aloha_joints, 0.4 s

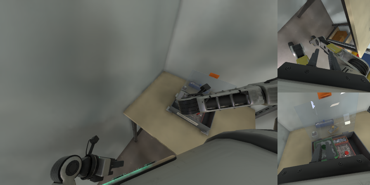R joints 52 73 -98 136 7 -107 -48, 320 -399 924, 43 -70 -57, -85 -52 -1, 14. L joints -34 4 -12 132 31 -95 172, 163 60 816, -9 -56 -82, -37 -75 55, 32. Torso joints 472. Base. Head -18 50. Camera 113 -24 1340, 61 -20 -77, -31 -95 0
[-0.595, 0.064, -0.217, 2.300, 0.539, -1.652, 3.005, 0.29, 0.916, 1.273, -1.719, 2.368, 0.128, -1.859, -0.840, 0.13, 0.472, 0.000, 0.000, 0.000, -0.314, 0.878]

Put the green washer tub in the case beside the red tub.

[-0.595, 0.065, -0.216, 2.300, 0.539, -1.651, 3.005, 0.29, 0.885, 1.252, -1.723, 2.339, 0.134, -1.879, -0.784, 0.00, 0.472, 0.000, 0.000, 0.000, -0.314, 0.877]
